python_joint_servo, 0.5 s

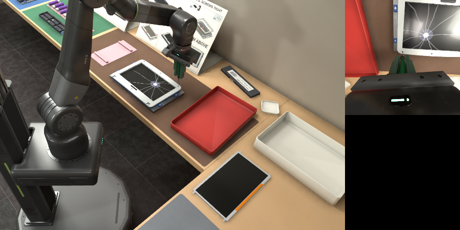R joints -37 30 84 0 67 167, 481 238 92, -1 -1 -100, -76 64 0, 17. Torso joints 348. Base. Camera 370 -765 900, 7 69 -72, 100 -4 5
arm.servo_j([-0.649, 0.520, 1.465, -0.001, 1.166, 2.920])
arm.gripper.move(0.017)
torso.move(0.348)
base.move(0.000, 0.000, 0.000)

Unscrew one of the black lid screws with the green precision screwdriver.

arm.servo_j([-0.650, 0.536, 1.480, -0.001, 1.134, 2.919])
arm.gripper.move(0.008)
